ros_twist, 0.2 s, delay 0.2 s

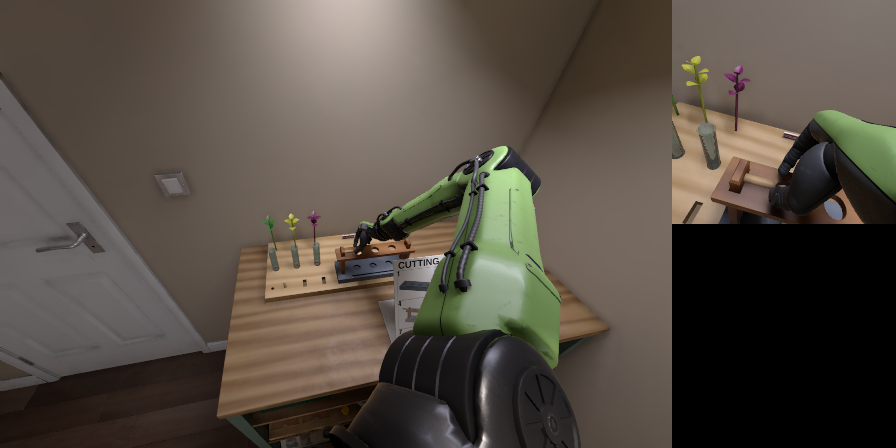R 446 -557 157, 24 28 -93, 71 -70 -3, 7, tips 15 31 124, 15 63 126, 7 44 73, -10 40 66. Base. Head -49 40. Camera 106 -64 763, 51 -57 -64, -75 -66 0

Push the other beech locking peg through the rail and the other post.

twist: {linear: {x: -0.016, y: -0.014, z: -0.001}, angular: {x: 0.05, y: -0.07, z: 0.05}}
gripper: {position: 0.007}
thumb: {thumb_x: 0.000, thumb_y: 0.000, thumb_z: 0.000}
index: {index_x: 0.000, index_y: 0.000, index_z: 0.000}
middle: {middle_x: 0.000, middle_y: 0.000, middle_z: 0.000}
ring: {ring_x: 0.000, ring_y: 0.000, ring_z: 0.000}
cmd_vel: {linear: {x: 0.000, y: 0.000}, angular: {z: 0.00}}
head: {pan: 0.00, tilt: 0.00}
